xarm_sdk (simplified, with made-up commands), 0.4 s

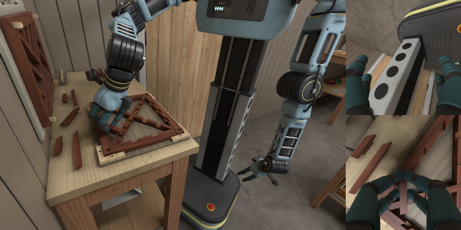R 542 -153 931, 13 -36 -92, -97 -22 -5, 0, tips 19 -7 130, 19 7 130, -19 13 131, -19 -14 131. L 26 233 562, -51 -32 -80, 84 -37 -39, 112, tips 19 66 131, 19 -66 131, -19 -66 131, -19 66 131. Base. Camera 760 237 1220, -70 -49 -52, -60 80 6
right.set_servo_cartesian([541.9, -153.0, 931.0, -177.0, -22.2, -78.4])
right.set_gripper_position(0)
right.move_thumb(18.7, -6.8, 130.1)
right.move_index(18.6, 6.6, 130.2)
right.move_middle(-18.6, 12.9, 131.1)
right.move_ring(-18.6, -13.7, 130.9)
left.set_servo_cartesian([26.1, 232.5, 561.7, -154.1, 27.1, 78.9])
left.set_gripper_position(850)
left.move_thumb(18.6, 66.0, 131.1)
left.move_index(18.6, -66.1, 131.1)
left.move_middle(-18.6, -66.1, 131.0)
left.move_ring(-18.6, 66.0, 131.1)
base.move(0.0, 0.0, 0.0)

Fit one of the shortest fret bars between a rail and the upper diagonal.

right.set_servo_cartesian([541.4, -155.1, 923.8, -178.0, -22.0, -78.4])
right.move_thumb(18.7, -5.2, 129.4)
right.move_index(18.6, 3.3, 128.6)
right.move_middle(-18.6, 8.4, 128.6)
right.move_ring(-18.6, -9.2, 129.3)
left.set_servo_cartesian([26.2, 232.7, 561.6, -154.0, 27.1, 78.9])
left.move_thumb(18.6, 66.1, 131.0)
left.move_ring(-18.6, 66.1, 131.0)
